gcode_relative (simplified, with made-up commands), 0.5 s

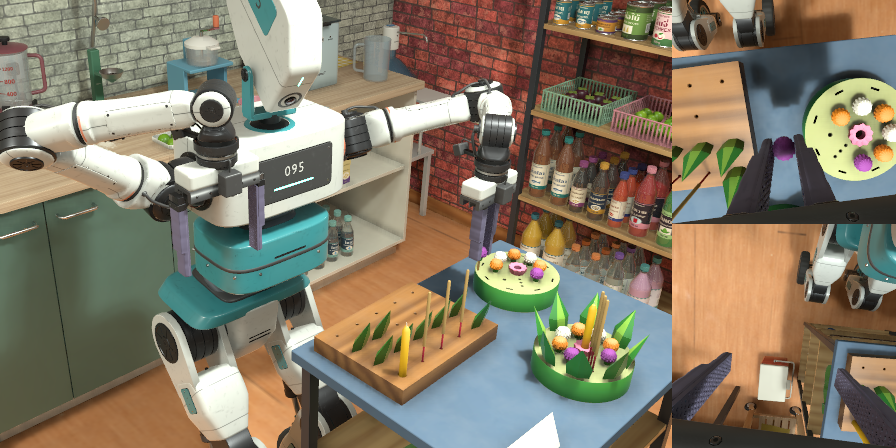R 303 -277 1107, 0 0 -100, 0 100 0, 128. L 422 266 976, 0 -1 -100, -9 100 -1, 25. Base. Camera 1262 -897 1752, -66 60 -46, 66 75 3

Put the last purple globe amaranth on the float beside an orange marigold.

T2 G91 G1 X14.6 Y69.1 Z-28.5 A0.1 B-0.1 C-2.0 S25.0
